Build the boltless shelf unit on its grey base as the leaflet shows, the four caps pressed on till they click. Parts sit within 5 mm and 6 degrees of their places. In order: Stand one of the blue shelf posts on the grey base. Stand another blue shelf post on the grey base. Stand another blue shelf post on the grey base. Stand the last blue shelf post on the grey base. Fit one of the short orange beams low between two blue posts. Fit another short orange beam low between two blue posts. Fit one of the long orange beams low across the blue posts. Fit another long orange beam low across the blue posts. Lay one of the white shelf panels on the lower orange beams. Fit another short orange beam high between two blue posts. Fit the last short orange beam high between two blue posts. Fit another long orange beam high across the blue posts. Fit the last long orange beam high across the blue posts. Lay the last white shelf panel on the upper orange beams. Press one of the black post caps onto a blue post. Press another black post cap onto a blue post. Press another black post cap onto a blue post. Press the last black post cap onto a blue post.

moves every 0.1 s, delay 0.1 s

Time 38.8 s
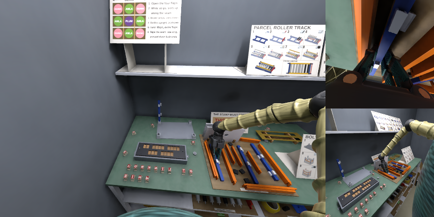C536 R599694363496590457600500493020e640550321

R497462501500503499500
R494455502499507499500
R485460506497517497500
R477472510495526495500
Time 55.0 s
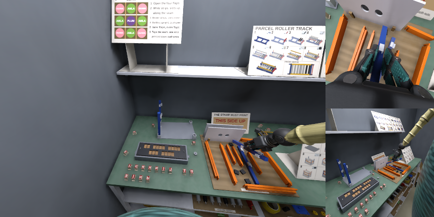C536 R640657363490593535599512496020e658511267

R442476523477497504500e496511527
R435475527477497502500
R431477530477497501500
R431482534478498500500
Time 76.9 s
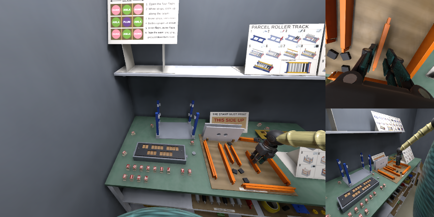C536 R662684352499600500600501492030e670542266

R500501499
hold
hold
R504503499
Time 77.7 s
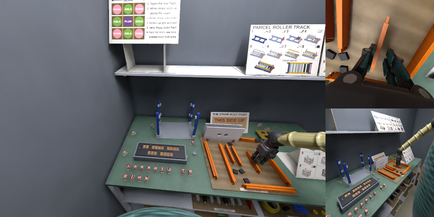C536 R664685351499600500600501492030e673544265

hold
R496506500
R495514500
R497519500
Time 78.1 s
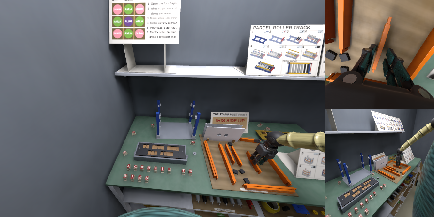C536 R664687352500600500600500492030e673543266

R500518500
R501512500
hold
R499498500
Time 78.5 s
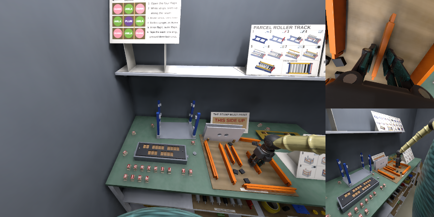C536 R664693352499600500600501492030e673547270

R498498500500500500470
hold
hold
hold
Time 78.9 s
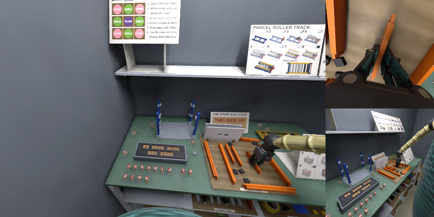C536 R663693352499600500600501492012e673547270

hold
hold
hold
hold
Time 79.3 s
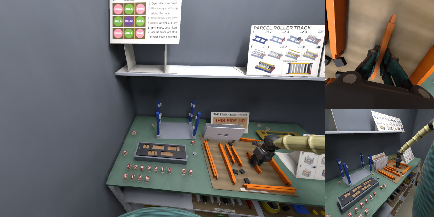C536 R664693352499600500600501492012e673547270

hold
hold
hold
R499499500
R497498500
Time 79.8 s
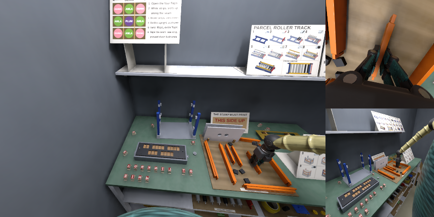C536 R664693352499600500600501492012e674547270

R496497500
hold
hold
hold
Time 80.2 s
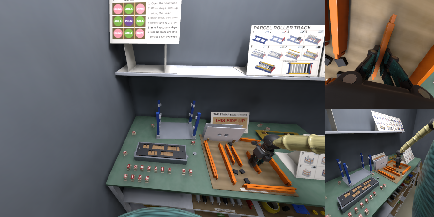C536 R663692352499600500600501492012e673547270

R499488500
R497476500
R488467503
R476467507
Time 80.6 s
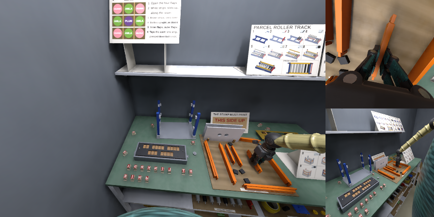C536 R663688352499600500600501492012e673545267

R459476514
R443486519500499500500
R435491520e475480541
R434490520500499500500e472481542
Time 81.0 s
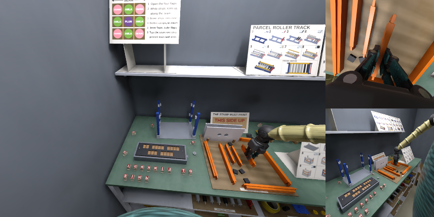C536 R646678357499600500600501493012e667536273

R434489520
R435491518
R436492518500499501500
R436492518
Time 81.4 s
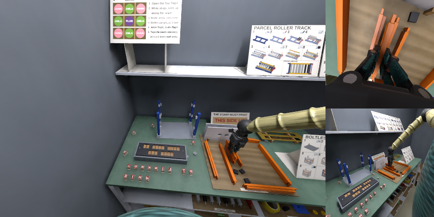C536 R620674365500600500600500494012e656528292

R435491517
R434490517
R435490519501499501500e459491535
R436490522
